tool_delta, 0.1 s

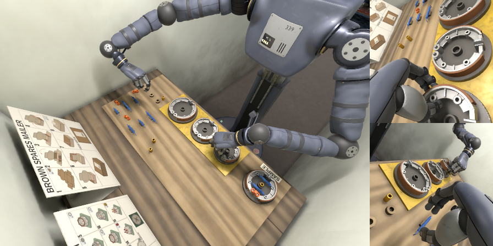R -189 656 643, 15 97 -19, 91 -21 -36, 31, tips 15 24 124, 23 69 125, 6 70 126, -10 40 66, -22 39 59. L 182 729 362, 0 100 2, 96 1 -28, 17, tips 16 -30 124, 24 -63 125, 6 -62 125, -10 -43 56, -22 -42 51. Base. Camera 800, 3 83 55, 100 -3 0

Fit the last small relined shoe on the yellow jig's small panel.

R500500500500500500501t500500500i500500500m500500500r500500500l501500500 L500500503500500501485t501477491i498512496m499510496r500500500l500500500 B500500500
